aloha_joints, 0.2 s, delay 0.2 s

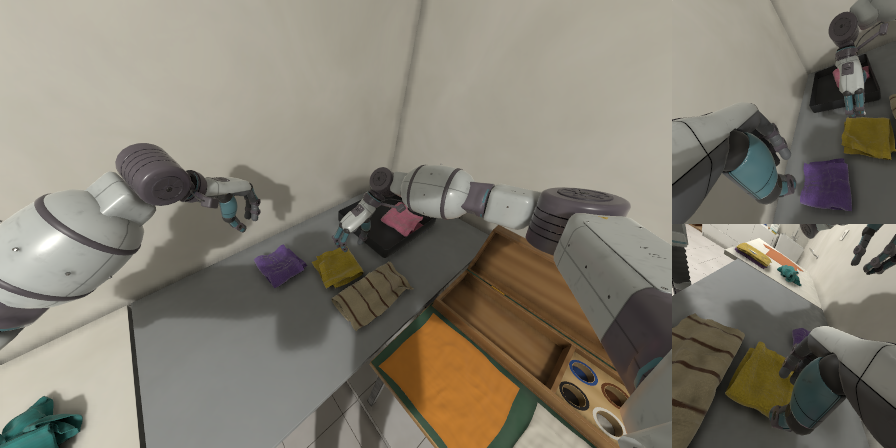R joints 88 43 -90 78 120 -66 -83, 706 -173 903, -1 3 -100, -27 96 3, 46, tips 21 25 153, 30 91 154, 5 92 154. L joints 64 49 -42 121 55 -76 25, 659 148 1107, 8 -4 -100, -86 50 -9, 24, tips 21 -36 153, 30 -81 155, 6 -81 154. Torso joints 531. Base. Head -10 42. Camera 157 -14 1514, 73 -13 -67, -17 -98 0
[1.113, 0.850, -0.732, 2.106, 0.961, -1.331, 0.431, 0.21, 0.021, -0.036, 0.153, 0.030, -0.081, 0.155, 0.006, -0.081, 0.154, 1.534, 0.746, -1.563, 1.357, 2.089, -1.159, -1.441, 0.39, 0.021, 0.025, 0.153, 0.030, 0.091, 0.154, 0.005, 0.092, 0.154, 0.531, 0.000, 0.000, 0.000, -0.175, 0.734]

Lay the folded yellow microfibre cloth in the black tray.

[1.109, 0.851, -0.733, 2.105, 0.960, -1.329, 0.431, 0.20, 0.022, -0.035, 0.153, 0.030, -0.080, 0.155, 0.006, -0.080, 0.154, 1.481, 0.727, -1.560, 1.301, 2.132, -1.146, -1.525, 0.27, 0.022, 0.037, 0.151, 0.030, 0.084, 0.153, 0.006, 0.088, 0.153, 0.532, 0.000, 0.000, 0.000, -0.176, 0.735]
